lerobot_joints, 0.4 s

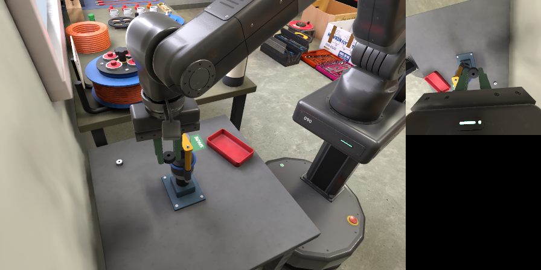R joints 5 50 66 0 64 -74, 654 -113 895, 0 0 -100, 94 -34 0, 23. Torso joints 429. Base. Camera 818 179 1265, -47 -55 -69, -78 62 4
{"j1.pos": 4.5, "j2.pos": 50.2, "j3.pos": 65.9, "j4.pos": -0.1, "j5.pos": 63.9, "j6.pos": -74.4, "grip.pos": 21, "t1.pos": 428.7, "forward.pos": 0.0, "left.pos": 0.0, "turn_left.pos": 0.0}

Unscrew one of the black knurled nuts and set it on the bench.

{"j1.pos": 4.4, "j2.pos": 57.5, "j3.pos": 62.2, "j4.pos": 0.1, "j5.pos": 60.1, "j6.pos": -25.3, "grip.pos": 0, "t1.pos": 428.7, "forward.pos": 0.1, "left.pos": 0.0, "turn_left.pos": 0.0}
